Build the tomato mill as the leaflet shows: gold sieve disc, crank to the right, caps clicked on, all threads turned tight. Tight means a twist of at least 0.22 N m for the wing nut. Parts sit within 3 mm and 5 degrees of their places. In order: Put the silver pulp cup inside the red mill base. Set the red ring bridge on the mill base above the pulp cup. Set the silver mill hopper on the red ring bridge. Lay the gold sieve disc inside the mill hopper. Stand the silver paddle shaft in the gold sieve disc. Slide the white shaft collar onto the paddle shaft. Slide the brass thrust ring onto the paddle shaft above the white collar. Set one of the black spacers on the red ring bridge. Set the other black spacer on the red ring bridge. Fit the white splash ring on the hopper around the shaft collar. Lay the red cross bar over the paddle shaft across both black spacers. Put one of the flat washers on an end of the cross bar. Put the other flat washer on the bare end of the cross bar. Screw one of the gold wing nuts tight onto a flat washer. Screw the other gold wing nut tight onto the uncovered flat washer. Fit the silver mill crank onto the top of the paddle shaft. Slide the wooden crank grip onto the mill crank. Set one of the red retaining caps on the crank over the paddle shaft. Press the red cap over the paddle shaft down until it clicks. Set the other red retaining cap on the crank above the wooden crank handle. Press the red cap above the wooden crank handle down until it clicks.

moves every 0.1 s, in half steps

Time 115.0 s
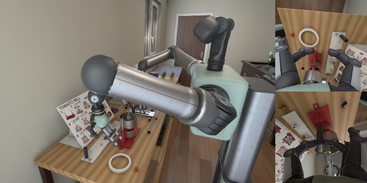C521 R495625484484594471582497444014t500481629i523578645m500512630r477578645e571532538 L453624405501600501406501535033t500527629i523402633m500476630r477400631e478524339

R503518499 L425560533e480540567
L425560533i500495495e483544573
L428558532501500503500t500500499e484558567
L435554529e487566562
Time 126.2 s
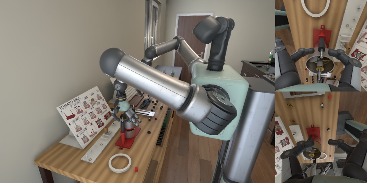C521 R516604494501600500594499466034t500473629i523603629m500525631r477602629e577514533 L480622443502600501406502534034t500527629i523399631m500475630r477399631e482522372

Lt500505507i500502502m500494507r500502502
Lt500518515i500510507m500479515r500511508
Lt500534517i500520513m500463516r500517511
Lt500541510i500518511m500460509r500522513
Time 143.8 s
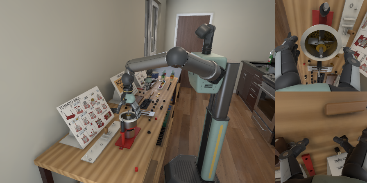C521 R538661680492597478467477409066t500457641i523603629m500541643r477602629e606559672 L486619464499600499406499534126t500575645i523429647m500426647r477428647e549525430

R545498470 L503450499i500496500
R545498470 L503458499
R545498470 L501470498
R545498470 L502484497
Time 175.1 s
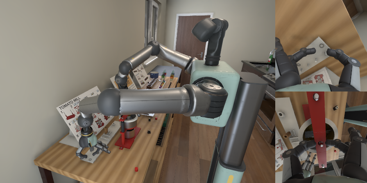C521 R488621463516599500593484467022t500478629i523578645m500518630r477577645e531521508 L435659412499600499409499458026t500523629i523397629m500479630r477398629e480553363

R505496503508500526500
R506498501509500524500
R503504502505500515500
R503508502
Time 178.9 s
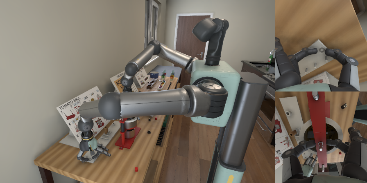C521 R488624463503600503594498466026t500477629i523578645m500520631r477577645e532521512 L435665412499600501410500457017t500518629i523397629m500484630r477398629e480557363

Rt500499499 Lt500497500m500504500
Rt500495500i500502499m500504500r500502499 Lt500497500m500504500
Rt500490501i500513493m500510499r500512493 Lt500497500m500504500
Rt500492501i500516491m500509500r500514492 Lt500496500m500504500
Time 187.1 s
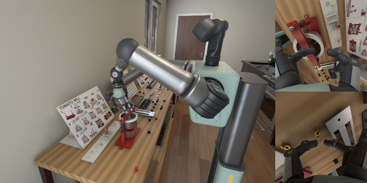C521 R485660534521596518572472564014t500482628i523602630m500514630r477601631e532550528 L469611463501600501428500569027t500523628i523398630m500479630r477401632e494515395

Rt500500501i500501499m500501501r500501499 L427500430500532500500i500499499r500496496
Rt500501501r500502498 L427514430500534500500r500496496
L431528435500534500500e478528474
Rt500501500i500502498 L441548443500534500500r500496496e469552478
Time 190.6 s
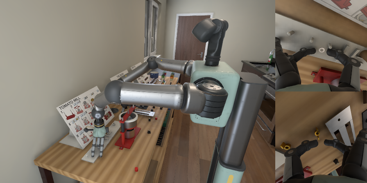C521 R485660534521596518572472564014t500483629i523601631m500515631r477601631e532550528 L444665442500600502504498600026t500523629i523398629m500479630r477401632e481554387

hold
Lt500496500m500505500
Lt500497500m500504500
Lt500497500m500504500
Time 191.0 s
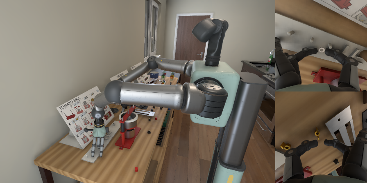C521 R485660534521596518572472564014t500483629i523601631m500515631r477601631e532550528 L444665443500600502504498600016t500518629i523398629m500484630r477401633e481554387

Lt500497500m500505500
Lt500496500
Lt500496500m500504500
Lt500499500m500502500
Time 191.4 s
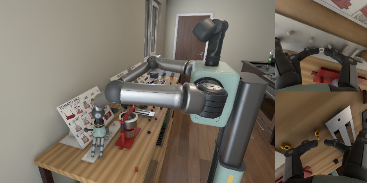C521 R485660534521596518572472564014t500483629i523601631m500515631r477601631e532550528 L444665443500600502504498600009t500515629i523398629m500488630r477401633e481554387

Lt500499499i500501501m500503499r500497497
Lt500498498i500503503m500506497r500499499
Lt500496497i500506505m500508495r500503502
L503494499i500506505r500505504
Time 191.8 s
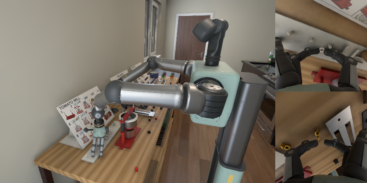C521 R485660534521596518572472564014t500483629i523601631m500515631r477601631e532550528 L444665442500600502504498600009t500516629i523400631m500489630r477405636e481554387

L503486499t500494497i500506505m500508496r500505504
L503472499i500506505r500503502
L501458498i500507505r500502501
L501436498i500507505r500502501
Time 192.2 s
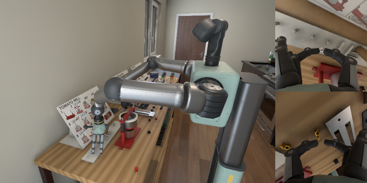C521 R484660534521596518572472564014t500483629i523601631m500515631r477601631e532550528 L444658442500600502504498600009t500515629i523408637m500489631r477411639e481550386

L503418499500496500500i500507504r500503502
L503420499500484500500i500507504r500505503
L504432498500472500500t500495497i500507504
L503438499500466500500i500507504r500502501
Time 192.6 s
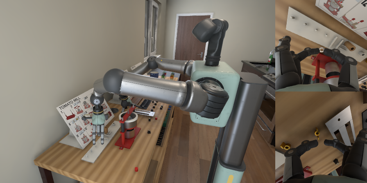C521 R485660534521596518572472564014t500483629i523601631m500515631r477601631e532550528 L444641442499600502490498599009t500515629i523416642m500489631r477415642e482541382

L501438498498466499500i500506503r500502501
L503438499498466499500
L504438500500466500500
L509438501500464500500i500502501r500502501e507470504
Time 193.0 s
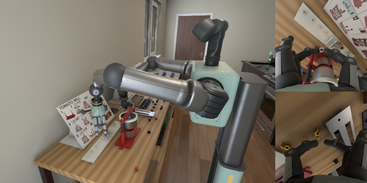C521 R485660534521596518572472564014t500483629i523601631m500515631r477601631e532550528 L444628443499600502464498593009t500515629i523421645m500489631r477416643e483535380

L514440499500464500500e510460506
L523444500499466502500e513458501
L535448499499466502500e514458496
L547458499500464500500r500502501e513462494
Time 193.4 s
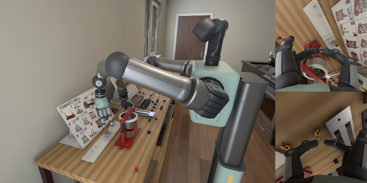C521 R485660534521596518572472564014t500483629i523601631m500515631r477601631e532549528 L450616443498600501440498580009t500515629i523422645m500489631r477418643e485525378

L554470499500464500500e512468491
L558482499498466499500e508482491
L562490501498466499500e503492490
L562496501500466500500e506486494
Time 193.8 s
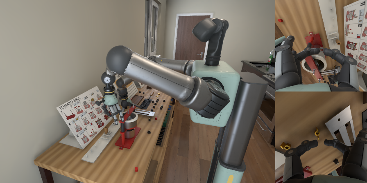C521 R485660534521596518572472564014t500483629i523601631m500515631r477601631e532549528 L463613443498600500421498562009t500515629i523422645m500489631r477419644e487520375

L564498500500466500500e507484495
L564498500501464498500e503494495
L562500501501466498500
L548504500500474500500
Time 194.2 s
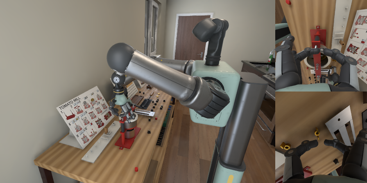C521 R485660534521596518572472564014t500483629i523601631m500515631r477601631e532549528 L476613443498600500408498540009t500515629i523422645m500489631r477419644e488518373

L537510500498482499500
L521508500498490499500
hold
hold
hold
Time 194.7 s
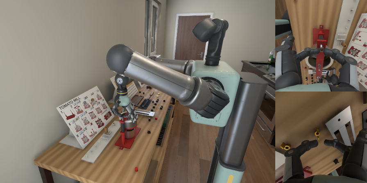C521 R485660534521596518572472564014t500483629i523601631m500515631r477601631e532550528 L479614443498600499406499534009t500515629i523422645m500489631r477419644e488519373

L502498497503502499500
L502500497
L502504497503500499500
L503506499
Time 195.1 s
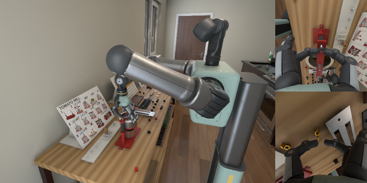C521 R485660533521596518572472564014t500483629i523601631m500515631r477601631e532550528 L479615443499600501406499534009t500515629i523422645m500489631r477419644e488519372

L503508499
L503506499
L503504499
hold
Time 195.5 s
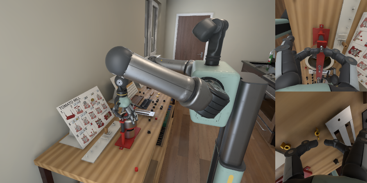C521 R485660534521596518572472564014t500483629i523601631m500515631r477601631e532550528 L479616443499600501406499534009t500515629i523422645m500489631r477419644e487520372

hold
hold
R503512499500498500500 L504506498
R503524499500494500500 L504514498
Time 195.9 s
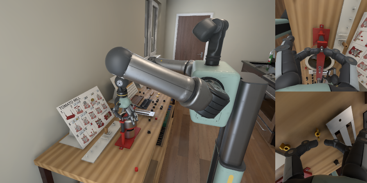C521 R485661534521596518571472564014t500483629i523601631m500515631r477601631e532550528 L480617443499600501406499534009t500515629i523422645m500489631r477419644e487521372

R503526499 L501518498
R503520499 L500514500
R503510499 L503506499
hold
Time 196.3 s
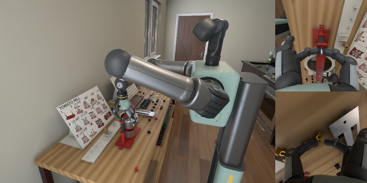C521 R485666534521596519570472566014t500483629i523601631m500515631r477601631e531553527 L479620443499600501406499534008t500515629i523422645m500489630r477419644e486523373

Lt500497499i500498499m500505498
Li500494497r500498498
Rt500502500i500502498m500498500r500502498 Lt500498499i500495497m500504498r500497498
Rt500505500m500495500 Lt500499499i500501500m500501499r500499500
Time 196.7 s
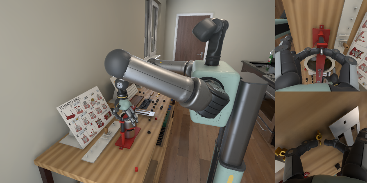C521 R485666534521596519570472566012t500484629i523600631m500514631r477600631e531553527 L479620443499600501406499534008t500515629i523418643m500489630r477417643e486523373

Lt500501500i500504502m500499500r500501501
Rt500504500m500495500
Rt500504500m500495500 Lt500502500m500499500
Rt500504500m500495500 Lm500498500
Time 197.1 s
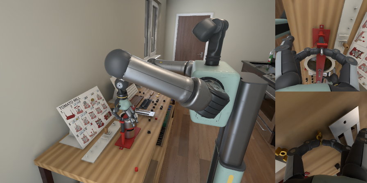C521 R485665534521596519570472566002t500489629i523600632m500508631r477600632e531553527 L479620443499600501406499534009t500516629i523422645m500489630r477419644e486523373

Rt500501500m500499500 Lt500504500m500496500
R504500498t500501499i500502498m500497498r500502498 Lt500508501i500492496m500490500r500493496
Rt500502497i500499500m500494496r500499500 Lt500511502i500486492m500488501r500487492
Rt500504496i500496503m500492494r500496503 Lt500511502i500484491m500493501r500484489
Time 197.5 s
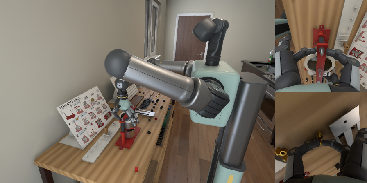C521 R485666533521596519570472566000t500489629i523597634m500507630r477597634e531553527 L480620443499600501406499534026t500522629i523413640m500479630r477410639e486523373

Rt500504497i500495504m500493496r500494505 Lt500509501i500487491
Rt500505498i500496503m500493497r500495503 Lt500503500i500489491r500491493
R503496499i500497502r500497502 Lt500497499i500495496m500501500r500494495
R503492499r500498502 Lt500495500i500493494
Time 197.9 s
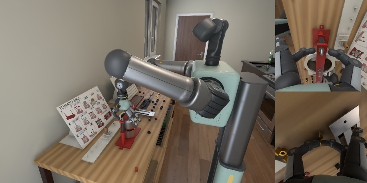C521 R485665534521596519570472566000t500489629i523589640m500507630r477591639e532553527 L479620443499600501406499534031t500526629i523403634m500478631r477399631e486523373

R503486499i500499500r500494504 L502494497t500496500r500498498
R503474499r500496502 L501482487
R504458498500498500500t500504497r500499500 L500474472i500497497
R504436493499492502500 L500472444
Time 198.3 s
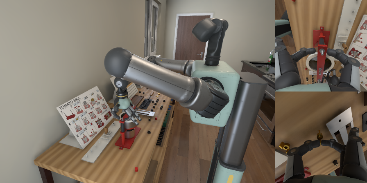C521 R485659533520596519569473567000t500490629i523584643m500507630r477584643e532549528 L479617439499600501406499535027t500524629i523400631m500479631r477398629e487521369

R506420490496486502500 L499474418i500497497
R507412483496476502500 L498476404e520486417
R510416475496470502500 L496476403e533472420
R513418466495466504500 L494474402499500497500e536478417
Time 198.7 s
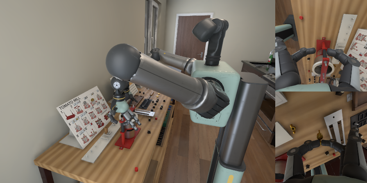C521 R486640529514597519556476580000t500489629i523584643m500506630r477584643e538535533 L477611418499600501406498534027t500523629i523400631m500479631r477398629e492517350

R516424461494466503500 L496474403e535494416
R517430450494466503500 L496476403e536506414
R520438442495466501500 L497476406500500500500e537512420
R519444435495466501500 L497478410e538514427
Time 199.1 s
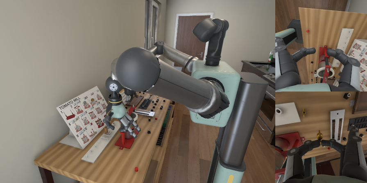C521 R489626518507598518533481593000t500489629i523584643m500506630r477584643e544523535 L476606397499600502406499534027t500523629i523400631m500479631r477398629e501518330

R521450431493466500500 L499480418e535514439
R522456430493466500500 L499484437e530504460
R522460430493468500500 L500488461e524490479
R523462428493468500500 L499492481e512488495
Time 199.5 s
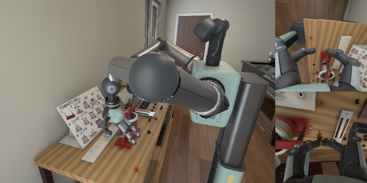C521 R493616502502599514508486599000t500489629i523584643m500506630r477584643e547516533 L475603384499600502406499534027t500523629i523400631m500479631r477398629e508519319

R523464428493466500500
R523466428493466500500 L503498502500500500500
R520472433494470499500
R513498457495480497500
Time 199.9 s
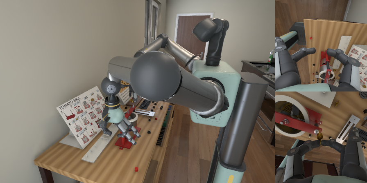C521 R497610487499600510485490598000t500489629i523584643m500506630r477584643e548511529 L475603384500600502406499534027t500523629i523400631m500479631r477398629e509518319

R508520482497490498500
R505520496
hold
R503500502499500502500
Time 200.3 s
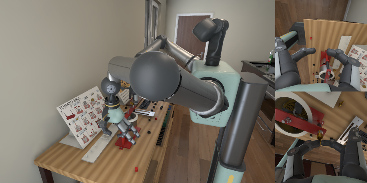C521 R498613485500600508482492598000t500489629i523584643m500506630r477584643e546513529 L475603384500600502406499534027t500523629i523400631m500479631r477398629e509518319

hold
hold
hold
hold
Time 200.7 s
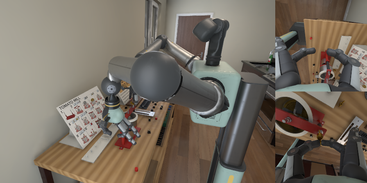C521 R498613485499600508482492598000t500489629i523584643m500506630r477584643e547513529 L475603384499600502406499534027t500523629i523400631m500479631r477398629e509518319

R501498505
R501500505 L502498504
hold
hold
hold
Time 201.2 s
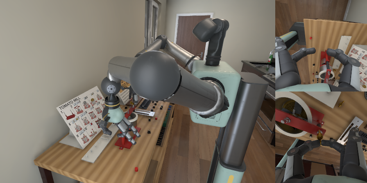C521 R497613486499600508482492598000t500489629i523584643m500506630r477584643e547513529 L475603385499600502406499534027t500523629i523400631m500479631r477398629e509518319

R505500503501500498500
hold
R505504503501500498500
R503506502
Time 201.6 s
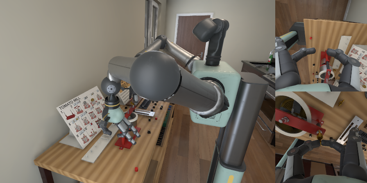C521 R498614486500600509482491598000t500489629i523584643m500506630r477584643e546513529 L475603384499600502406499534027t500523629i523400631m500479631r477398629e509518319

R503506502
R504506500
hold
R502502501
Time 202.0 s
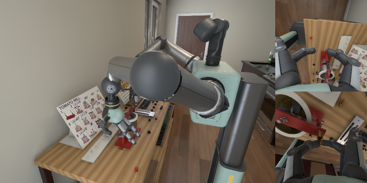C521 R498615486500600509482491598000t500489628i523584643m500506630r477584643e546514529 L475603384499600502406499534027t500523629i523400631m500479631r477398629e509518319

hold
hold
hold
hold
R503506502
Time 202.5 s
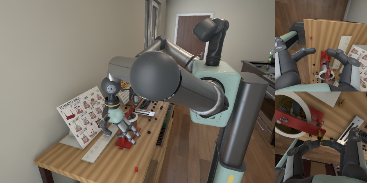C521 R498616486500600509482491598000t500489628i523584643m500506630r477584643e546514529 L475603384500600502406499534027t500523629i523400631m500479631r477398629e509518319

R503512502
R503510502
hold
hold
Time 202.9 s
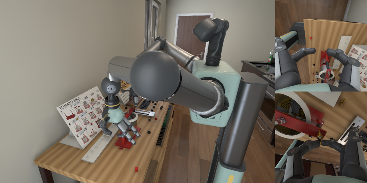C521 R498617486500600509482491598000t500489628i523584643m500506630r477584643e545515529 L475603384499600502406499534027t500523629i523400631m500479631r477398629e509518319

R502498501t500504498i500504498m500495498r500504497
R502496501t500501499i500501499m500498499r500502499
Rt500499500i500499500m500501500r500501500
Ri500499501
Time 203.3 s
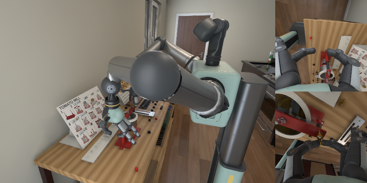C521 R498617486500600509482491598001t500488629i523584643m500507630r477584643e545515529 L475603385499600502406499534027t500523629i523400631m500479631r477398629e509518319

Rt500499500
Rm500501500
R499496506497500501500t500497500i500502499m500504500r500503498
R496494511t500492500i500508495m500509499r500508495
R496492514496498500500t500488500i500512491m500511500r500511493
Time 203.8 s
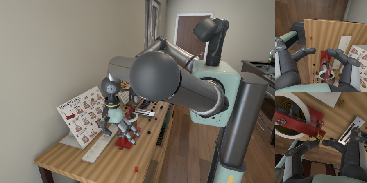C521 R497617487500600508482492598010t500484629i523587641m500511630r477587641e546515530 L475603384500600502406499534027t500523629i523400631m500479631r477398629e509518319

R496492514495498501500t500485499i500508494m500512500r500509493
R495492513495500501500t500482499i500511491m500512501
R495494513494500499500i500511491m500512500r500504497
R496494511t500490504i500509492m500512502r500511491
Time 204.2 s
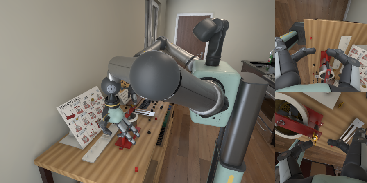C521 R495615490500600504481496598041t500467628i523596635m500526631r477592638e548515533 L475603385499600502406499534027t500523629i523400631m500479631r477398629e509518319

R496494511496500500500t500492509i500507494m500511507
R496492511495502501500t500493513i500504496m500511511r500507494
R493492512496500500500t500492513m500511514
R482494511t500491508m500511509
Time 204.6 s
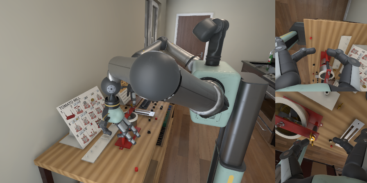C521 R494614492501600500482500598066t500457641i523601630m500541642r477602630e549515535 L475603385499600502406499534027t500523629i523400631m500479631r477398629e509518319

R472498512t500494504
R473500519t500498501
R481500528
R497498537
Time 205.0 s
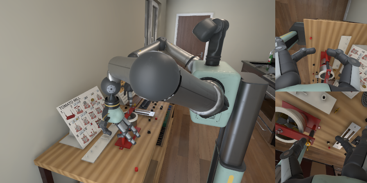C521 R488614495501600500481500598082t500448645i523602629m500548646r477602629e548516533 L475603384500600502406499534027t500523629i523400631m500479631r477398629e509518319

R511498541t500502500
R524500535t500503500
R535500523t500504500e525494521
R543500506
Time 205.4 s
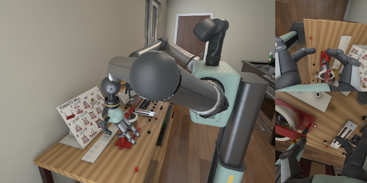C521 R491614502501600500482500598080t500450645i523602629m500548646r477602629e552516538 L475603385500600502406499534027t500523629i523400631m500479631r477398629e509518319

R543500490500500500500
R532498477
R520498465
R504500461t500498500
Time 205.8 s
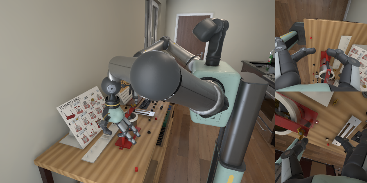C521 R498614498500600500482500598076t500454645i523602629m500548646r477602629e554515540 L475603385499600502406499534027t500523629i523400631m500479631r477398629e509518319

R489500463t500496500
R477498473
R468498484t500495500
R463498500t500495500
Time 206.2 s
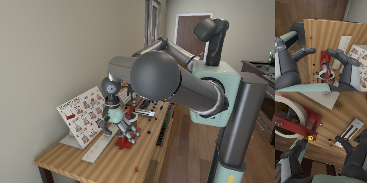C521 R493614492501600500481500598078t500452645i523602629m500548646r477602629e549515535 L475603385499600502406499534027t500523629i523400631m500479631r477398629e509518319

R465498517
R478500531
R491500539
R506500541t500502500
